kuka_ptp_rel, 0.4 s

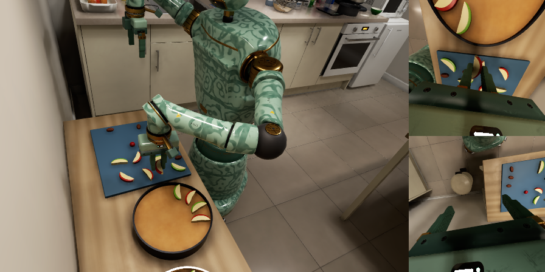R joints 140 43 -100 120 -95 110 -141, 407 -164 271, 0 0 -100, 0 100 0, 110. L joints 94 57 -83 107 121 -111 -15, 502 285 87, 0 0 -100, 98 -20 0, 20. Torso joints 224. Base. Camera 730 792 704, -46 -60 -65, -85 50 14

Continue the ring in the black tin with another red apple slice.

L: PTP_REL {A1 -1.57, A2 5.04, A3 0.21, A4 -6.28, A5 -1.80, A6 2.89, A7 4.01}
L: GRIP(18.3)
